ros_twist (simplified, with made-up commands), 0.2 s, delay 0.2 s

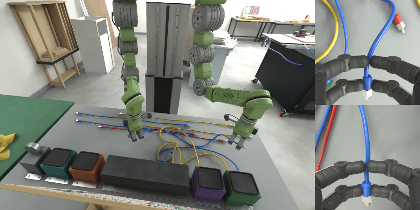R 404 -104 61, -7 -5 -100, 83 54 -9, 0, tips 18 -9 130, 18 7 130, -18 11 129, -18 -13 130. L 413 391 97, 1 1 -100, -82 57 0, 0, tips 18 9 131, 18 -6 130, -18 -12 130, -18 13 129. Base. Camera 899 58 662, -79 -8 -61, -12 99 3

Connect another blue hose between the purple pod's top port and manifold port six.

right_twist: {linear: {x: 0.086, y: 0.084, z: -0.020}, angular: {x: 0.05, y: -0.06, z: 1.18}}
right_gripper: {position: 0.000}
right_thumb: {thumb_x: 0.000, thumb_y: 0.000, thumb_z: 0.000}
right_index: {index_x: 0.000, index_y: 0.000, index_z: 0.000}
right_middle: {middle_x: 0.000, middle_y: 0.000, middle_z: 0.000}
right_ring: {ring_x: 0.000, ring_y: 0.000, ring_z: 0.000}
left_twist: {linear: {x: 0.062, y: -0.176, z: -0.084}, angular: {x: 0.00, y: 0.02, z: -1.23}}
left_gripper: {position: 0.000}
left_thumb: {thumb_x: 0.000, thumb_y: -0.005, thumb_z: 0.000}
left_index: {index_x: 0.000, index_y: 0.000, index_z: 0.000}
left_middle: {middle_x: 0.000, middle_y: 0.000, middle_z: 0.000}
left_ring: {ring_x: 0.000, ring_y: 0.000, ring_z: 0.000}
cmd_vel: {linear: {x: 0.000, y: 0.000}, angular: {z: 0.00}}
